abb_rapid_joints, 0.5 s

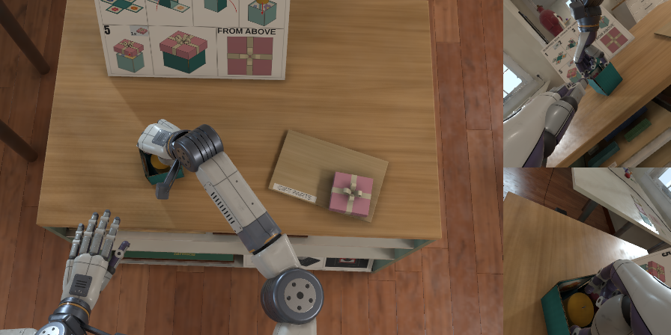R joints 90 3 -75 41 94 -65 -25, 713 54 780, 1 1 -100, 49 87 1, 33, tips 16 14 124, 15 79 126, 6 44 74, -10 40 66, -21 39 58. L joints 63 52 -55 143 33 -91 66, 478 145 796, 37 -5 -93, -92 14 -37, 29, tips 56 -104 74, 27 -143 97, 5 -153 101, -17 -145 97, -40 -121 87. Torso joints 414. Base. Camera 330 -146 2023, 28 0 -96, 2 -100 1
T_ROB_R: MoveAbsJ [90.3,2.9,-74.9,41.4,93.9,-65.5,-24.9], vmax, fine, tool0;
T_ROB_R: g_MoveTo 32.7;
T_ROB_R: Set_thumb [15.7,13.9,124.1];
T_ROB_R: Set_index [15.4,79.5,125.7];
T_ROB_R: Set_middle [6.2,43.7,74.1];
T_ROB_R: Set_ring [-9.8,39.7,65.6];
T_ROB_R: Set_little [-21.3,39.0,57.8];
T_ROB_L: MoveAbsJ [62.8,51.5,-54.6,143.3,33.5,-91.5,66.0], vmax, fine, tool0;
T_ROB_L: g_MoveTo 29.3;
T_ROB_L: Set_thumb [55.8,-103.9,74.4];
T_ROB_L: Set_index [27.0,-143.2,97.3];
T_ROB_L: Set_middle [4.6,-153.2,101.5];
T_ROB_L: Set_ring [-17.4,-145.2,97.2];
T_ROB_L: Set_little [-39.8,-121.3,87.4];
Set_torso [413.5];
Set_base [0.0,0.0,0.0];

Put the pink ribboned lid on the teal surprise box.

T_ROB_R: MoveAbsJ [94.5,11.9,-76.3,52.9,92.6,-67.4,-12.4], vmax, fine, tool0;
T_ROB_R: g_MoveTo 52.3;
T_ROB_R: Set_thumb [15.1,-1.6,124.6];
T_ROB_R: Set_index [14.9,95.5,125.2];
T_ROB_R: Set_middle [6.2,43.6,74.0];
T_ROB_R: Set_ring [-9.9,39.7,66.0];
T_ROB_R: Set_little [-21.1,39.1,58.9];
T_ROB_L: MoveAbsJ [62.6,51.5,-54.9,143.3,33.0,-91.3,66.0], vmax, fine, tool0;
T_ROB_L: g_MoveTo 29.2;
T_ROB_L: Set_thumb [55.8,-103.8,74.5];
T_ROB_L: Set_index [26.9,-143.4,97.2];
T_ROB_L: Set_middle [4.4,-153.5,101.1];
T_ROB_L: Set_little [-40.5,-123.8,83.9];
Set_torso [415.5];
Set_base [0.0,0.1,0.0];
